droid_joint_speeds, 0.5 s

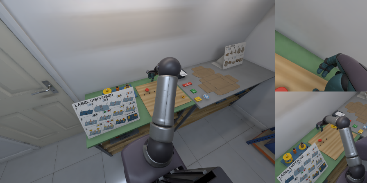R joints 31 49 -1 74 36 28 -53, 652 -285 126, -1 1 -100, 100 -9 -1, 35, tips 14 22 124, 24 72 125, 6 72 125, -10 40 66, -21 39 59. Torso joints 699. Base. Camera 16 123 763, 62 -25 -75, -37 -93 0

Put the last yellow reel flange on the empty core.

[0.13, 0.31, -0.26, -0.48, -0.02, 0.10, 0.40, 0.64, 0.000, 0.000, 0.000, 0.000, 0.000, 0.000, 0.000, 0.000, 0.000, 0.000, 0.000, 0.000, 0.000, 0.000, 0.000, 0.000, 0.000, 0.000, 0.000]
